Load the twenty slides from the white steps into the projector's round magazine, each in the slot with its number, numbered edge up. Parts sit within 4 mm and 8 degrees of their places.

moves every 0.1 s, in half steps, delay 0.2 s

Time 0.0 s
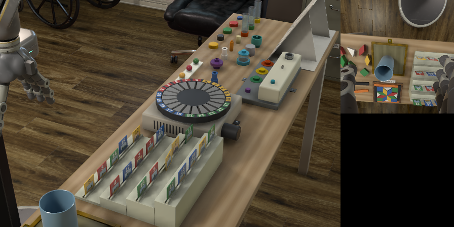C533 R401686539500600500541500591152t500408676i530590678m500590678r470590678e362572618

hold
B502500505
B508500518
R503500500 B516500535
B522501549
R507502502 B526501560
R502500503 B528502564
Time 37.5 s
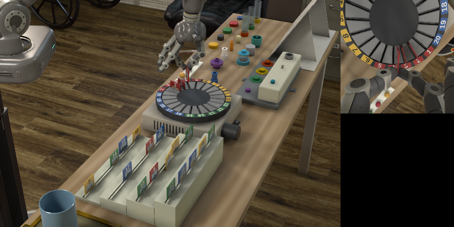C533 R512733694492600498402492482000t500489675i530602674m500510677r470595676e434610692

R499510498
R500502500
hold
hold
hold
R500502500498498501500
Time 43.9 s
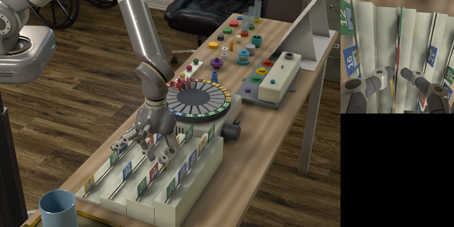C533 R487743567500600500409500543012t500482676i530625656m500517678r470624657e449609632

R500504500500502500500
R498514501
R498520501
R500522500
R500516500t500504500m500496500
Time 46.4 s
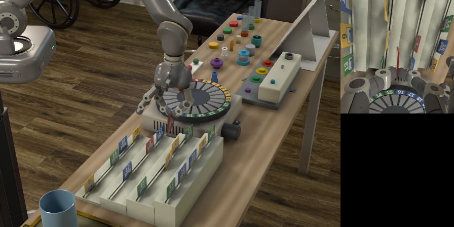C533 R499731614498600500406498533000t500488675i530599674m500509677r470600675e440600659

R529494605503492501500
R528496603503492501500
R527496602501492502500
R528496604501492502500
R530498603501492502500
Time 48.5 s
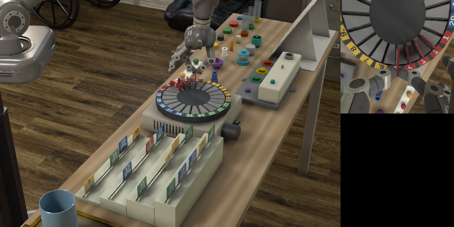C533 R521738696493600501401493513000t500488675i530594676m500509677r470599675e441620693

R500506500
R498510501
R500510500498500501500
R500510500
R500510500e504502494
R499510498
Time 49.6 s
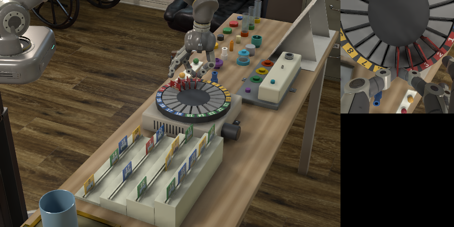C533 R522743697493600499401493513000t500488675i530594676m500509677r470599675e442623693

R500504500
hold
hold
hold
Rt500505498m500492497
Rt500499500m500499500
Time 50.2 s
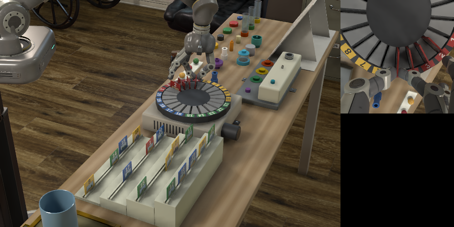C533 R521745697493600499401493513000t500488675i530594676m500509677r470599675e442624693

Rt500498500m500501500
Rt500498500m500502500
hold
Rt500499500i500502499r500502499
R500498500i500504498m500501500r500503498
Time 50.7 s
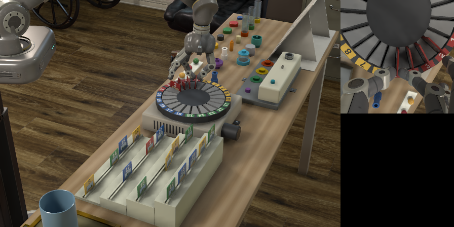C533 R521745696493600499401493513002t500486675i530594676m500512678r470599675e442624693

R502492499i500507497r500506497
R502484499t500499500i500514493m500502500r500515491
R499478498t500498500i500520488r500516490
R495476485t500496500i500519488m500504500r500512491
R492474462i500515490r500508494
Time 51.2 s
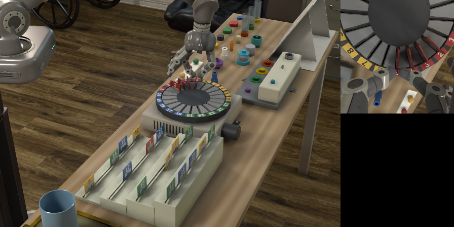C533 R522742696493600499401493513005t500485675i530605671m500513678r470609669e442623693

R487478436502502499500i500509493r500508493
R482482414501504497500r500510491
R479488402499506498500i500502498
R476492401500506500500i500503497r500505496
R478494400500506500500r500505496
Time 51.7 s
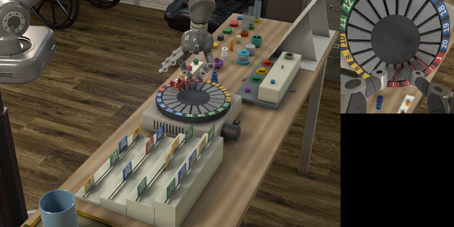C533 R519737683494600500401494514012t500482675i530622659m500516678r470620661e440615689

R478494400499506498500i500504496
R478496400499506498500r500501499
R478498400499504498500r500501499
R478500400499504498500
R479500402499506498500r500502498
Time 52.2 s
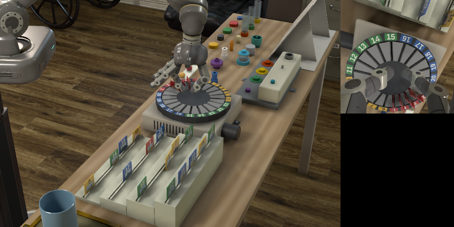C533 R512735652496600500402496520012t500481675i530622660m500517678r470623658e440607679

R478502400499506498500
R478504400500506500500e512492449
R478504400499506498500
R478504400499506498500r500503497
R477504403499506498500
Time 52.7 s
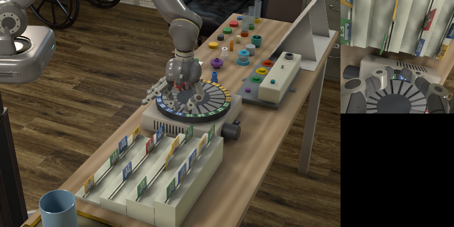C533 R506736625498600500403498525012t500481675i530622660m500517678r470623659e442604666

R479506402499504498500
R479510402499504498500
R481512406499506498500
R482512418
R484514435
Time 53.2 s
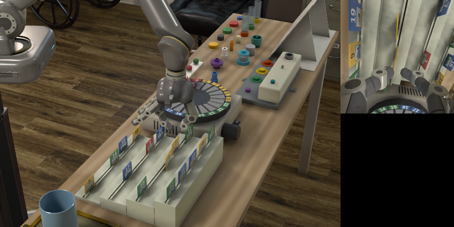C533 R500738597500600500405499530012t500481675i530622660m500517678r470622659e446605651

R489516455499502498500
R494516476
R498512490
hold
hold
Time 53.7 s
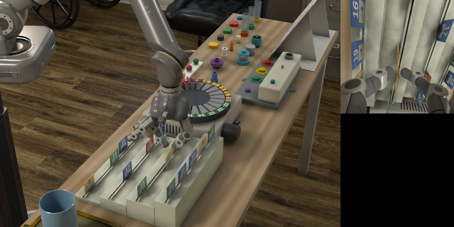C533 R497742584500600501405500532012t500481675i530622660m500517678r470622659e449608642

hold
R500508500500506500500
R500518500500512500500
R500522500
R500520500t500503500i500503497m500497500r500502498
R501512502t500504500m500496500
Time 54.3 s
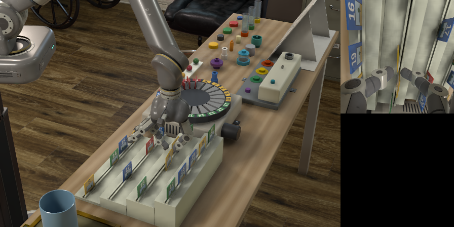C533 R497744583500600500407500536012t500481675i530622660m500517678r470622659e450610641

R501506502
Rt500504500m500496500
Rt500504500m500496500
Rm500496500
Rt500504500m500496500
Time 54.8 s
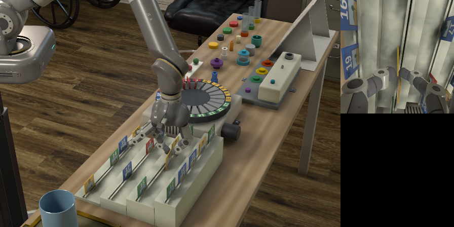C533 R497748584500600500407500537004t500485675i530621660m500513678r470621660e452612641

R498498501t500502499i500503497m500495498
R498486501t500506497i500499501m500488494r500499501
R500470500t500510495i500495504m500483491r500495504
R504444509i500493506m500484492r500492506
R505426522501502502500t500510496i500492506m500484493r500491507
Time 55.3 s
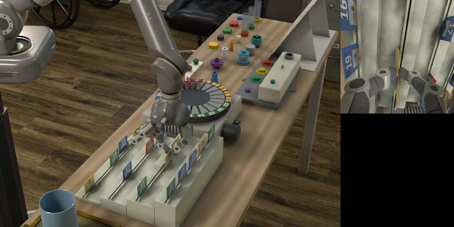C533 R497746584500600500407500537000t500488675i530620661m500510678r470621660e451611641

R514428546i500493505r500492506
R522442569i500495503r500492505
R526458585500500504500i500499501r500496502
R527470591500502504500i500501499r500498501e481484546
R528480595501502502500r500495503
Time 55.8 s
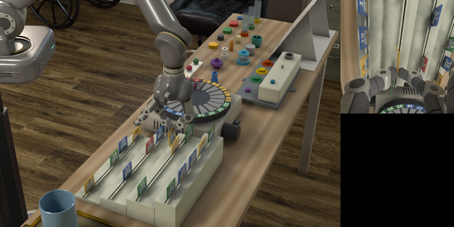C533 R500729594500600500407500537000t500488675i530607671m500509677r470609670e444602650

R527486597503502501500r500493504
R529492596
R529496596501502502500
R527502597502502504500r500497501
R529504596
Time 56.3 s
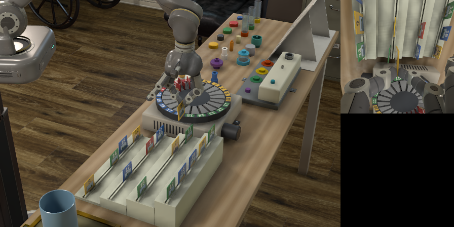C533 R508724620498600501408498539000t500488675i530603673m500509677r470601674e439599663

R529506596501502502500r500497501
R527506597r500496501
R528510595503502501500
R528512595
R528514595
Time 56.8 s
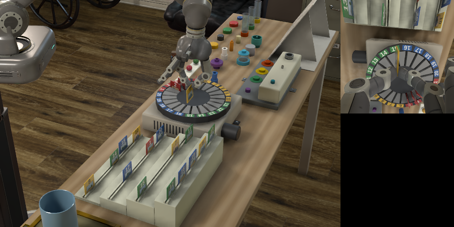C533 R516725647496600501409496541000t500488675i530603674m500509677r470596675e439604674

R529514596501502502500
R527518595
R528522593
R525522587503500501500
R523524577503502501500
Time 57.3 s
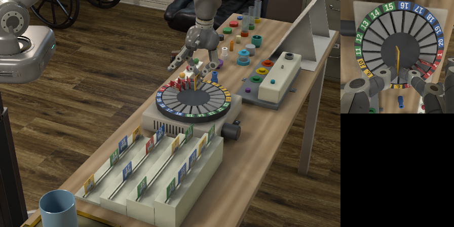C533 R523729674494600502410494542000t500488675i530603674m500509677r470594676e441613684

R519526559
R511526541
R504522520
R502516505
R502508499
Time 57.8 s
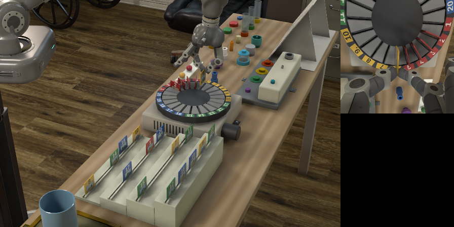C533 R529736693493600503410493543000t500488675i530603674m500509677r470594676e445624690

hold
hold
hold
R500502500501500502500
R500504500502500504500
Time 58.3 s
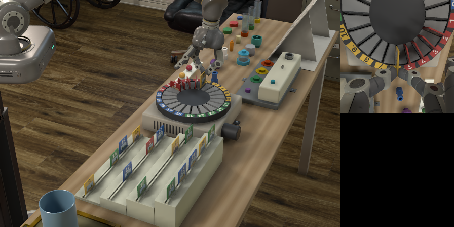C533 R529738694494600503410493543000t500488675i530603674m500509677r470594676e445625690

R502506499502500504500
R500510500
R500512500
R500510500
R499510498
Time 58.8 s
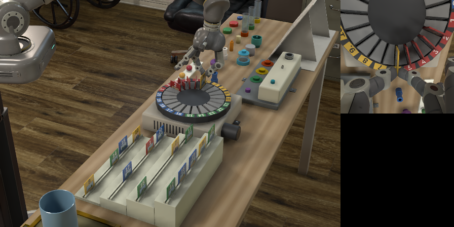C533 R530740694491600504410490543000t500488675i530603674m500509677r470594676e447627689

R499512498
R500512500
R500510500
R499510498
R499512498
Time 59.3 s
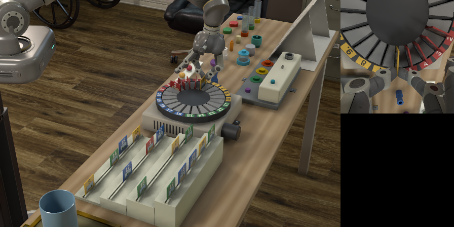C533 R529743694491600504410490543000t500488675i530603674m500509677r470594676e448629689

R500508500
hold
R500500500
hold
hold
Rt500505498i500503498m500492497
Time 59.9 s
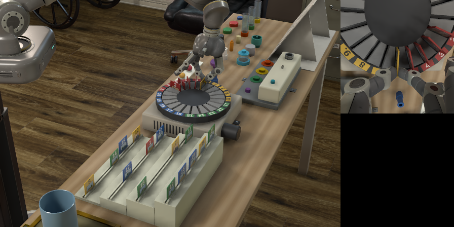C533 R529745694492600504410491543000t500488675i530603674m500509677r470594676e448630690

Rt500501500i500501500m500499500
Rt500498500m500501500
Rt500497500m500502500
Rm500502499
Rr500502499
Rt500499500i500506496m500502500r500509496
